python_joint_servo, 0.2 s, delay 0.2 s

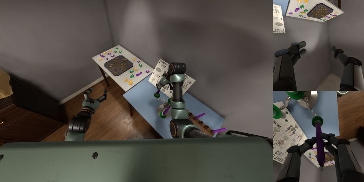R joints 19 -1 102 7 -110 -111, 531 -200 1096, 18 14 -97, -42 91 5, 5, tips 0 -12 145, 12 13 146, -12 8 146. L joints -36 12 136 0 -24 -90, 451 244 1176, 96 -8 -25, 13 98 17, 68, tips 0 43 146, 12 -41 147, -12 -42 147. Torso joints 935. Base. Camera 122 -1 1683, 54 -1 -84, -2 -100 0
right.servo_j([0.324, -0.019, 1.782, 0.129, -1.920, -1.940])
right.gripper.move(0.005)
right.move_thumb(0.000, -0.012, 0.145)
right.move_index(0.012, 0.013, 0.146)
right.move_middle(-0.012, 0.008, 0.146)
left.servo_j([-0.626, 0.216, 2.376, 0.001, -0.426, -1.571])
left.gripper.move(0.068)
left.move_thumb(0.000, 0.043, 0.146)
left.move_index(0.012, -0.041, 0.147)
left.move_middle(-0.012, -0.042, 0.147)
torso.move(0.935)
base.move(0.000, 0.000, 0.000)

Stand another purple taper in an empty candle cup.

right.servo_j([0.308, -0.018, 1.767, 0.129, -1.889, -1.945])
right.gripper.move(0.000)
right.move_thumb(0.000, 0.002, 0.138)
right.move_index(0.012, -0.002, 0.139)
right.move_middle(-0.012, -0.001, 0.142)
left.move_thumb(0.000, 0.044, 0.146)
